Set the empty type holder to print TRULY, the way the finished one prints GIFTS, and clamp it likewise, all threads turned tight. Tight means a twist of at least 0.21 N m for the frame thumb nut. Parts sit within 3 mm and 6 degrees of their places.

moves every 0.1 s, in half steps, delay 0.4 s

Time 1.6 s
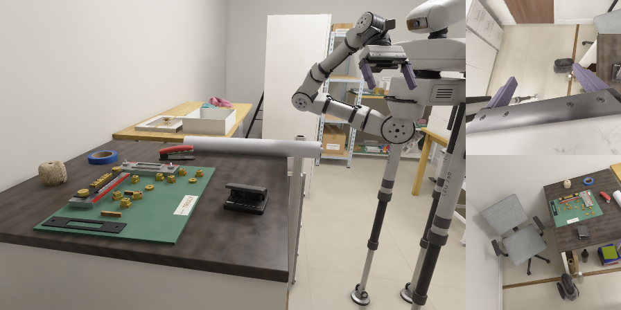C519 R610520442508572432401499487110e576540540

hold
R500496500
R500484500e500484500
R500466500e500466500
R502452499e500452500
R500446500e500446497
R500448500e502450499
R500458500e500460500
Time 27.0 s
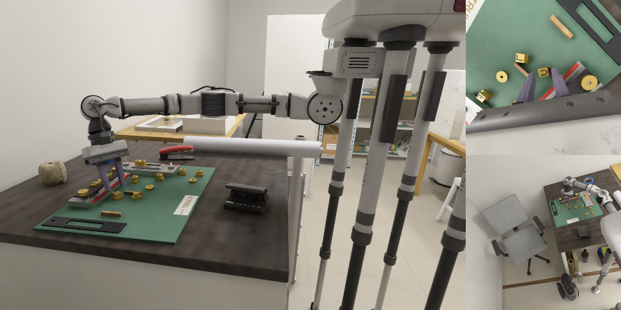C519 R417593429525594477431500428032e484538483

R500506500
R500502500
hold
hold
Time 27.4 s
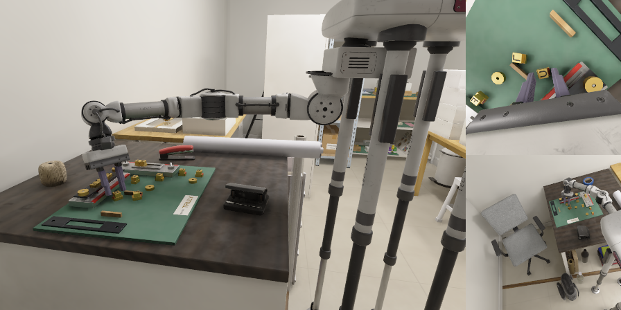C519 R417596429524594477431500428032e484540483

hold
R500496500
R500488500
R501474502500502500500
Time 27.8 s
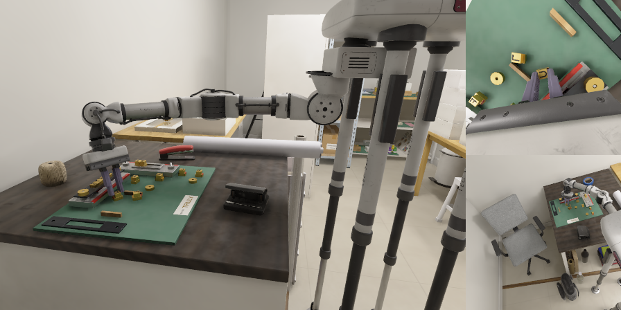C519 R417597429524594477431500428017e484540483

R502460506500508500500
R503452513499518498500
R503452523499534498500
R507460536500550500500
R508476548498566501500
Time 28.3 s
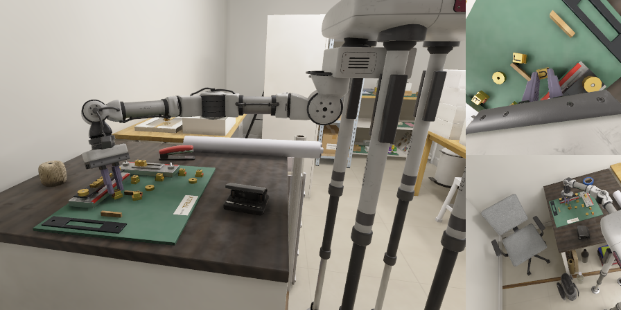C519 R417593430524594477430500429017e484538484

R510490556498580501500
R511496564499590498500
R512498568499596498500
R513500569497598500500
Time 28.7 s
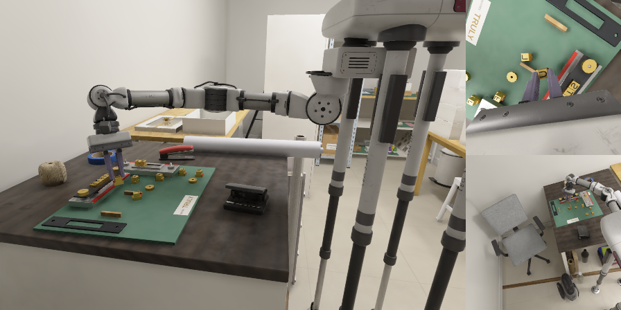C519 R418584435516595472413500451017e488534500

R513500569497598500500
R513498569499598498500
R513500569499600498500
R510500569500600500500
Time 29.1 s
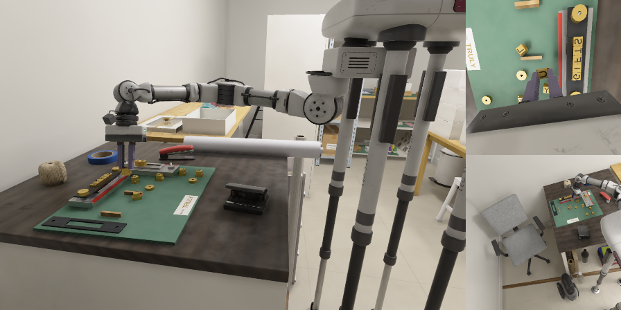C519 R421583449495594467401500515017e499532522

R512500568500596500500
R511498564499590498500
R510498556497580500500
R509498545500566500500
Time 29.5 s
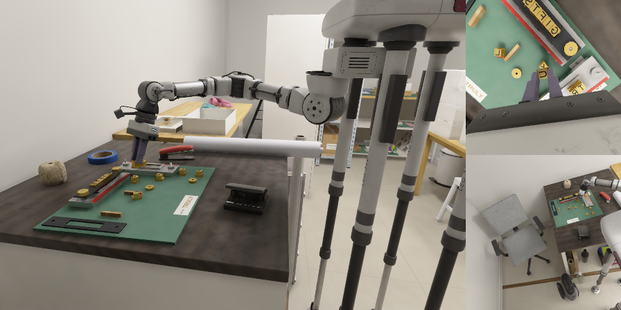C519 R423583464475594478436501577017e510524534

R507500533500550500500
R502502522500532500500
R501504514500518500500
R501502504500508500500
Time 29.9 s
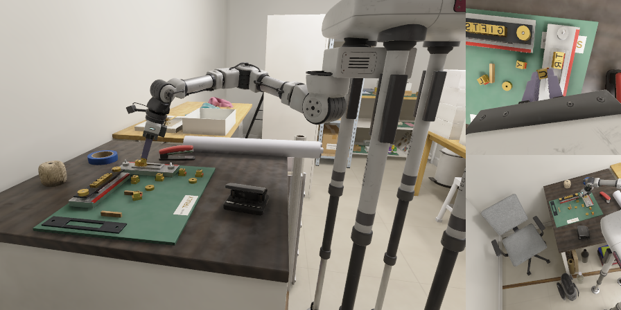C519 R426583476467594496493501600017e514517536

R500502500
hold
R500500500500500500500
hold
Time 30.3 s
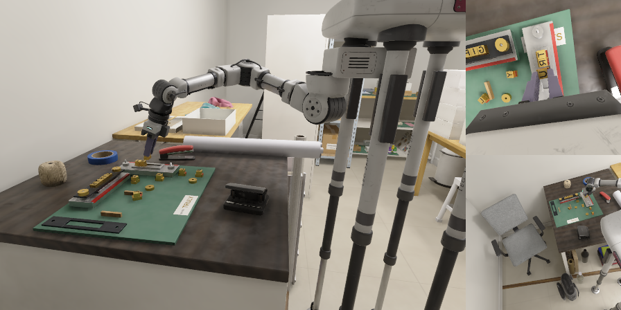C519 R426584481467594504514501599017e514516536

hold
R500502500
R500506500502502499500
R502510499503502497500
R502510499
R500510500
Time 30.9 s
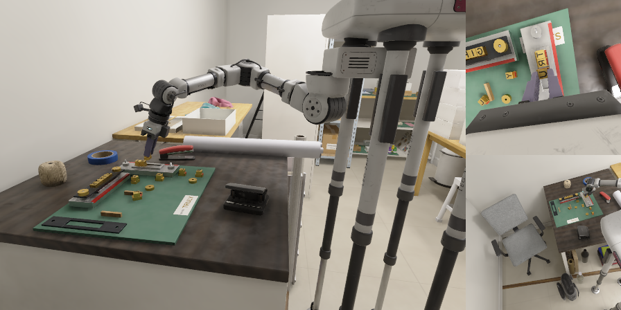C519 R426584481467594504514501599017e514516536

R500510500
R500510500
R500508500
R500508500
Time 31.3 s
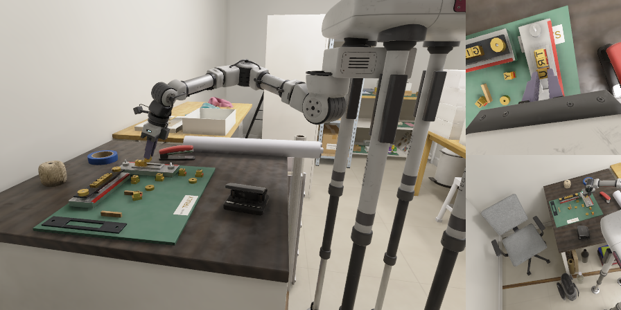C519 R426586480468595505515499599017e513516535

R500510500
R500510500
R501510502
R500510500
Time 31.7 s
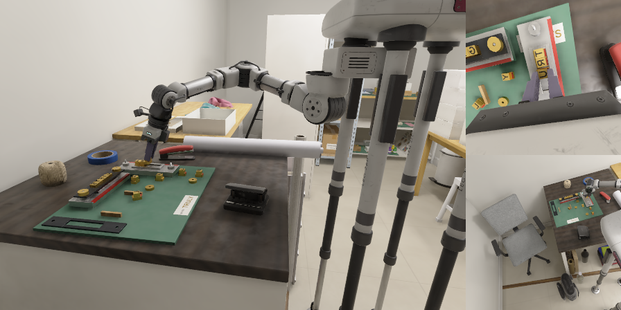C519 R426588480468595505515499599017e513517535

R496508501
R493504501
R496504501
R500504500
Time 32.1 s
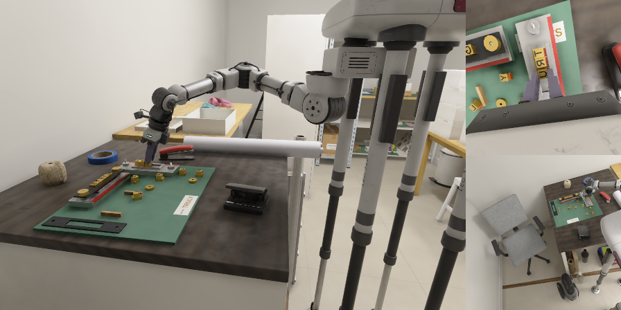C519 R426591481468595505515499599017e512518535

R500504500
hold
hold
R500504500500500500512
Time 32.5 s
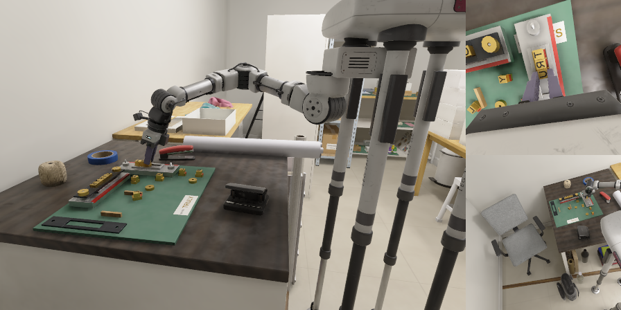C519 R426591481468595505515499599017e512519535

hold
hold
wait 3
R500496500
R500488500
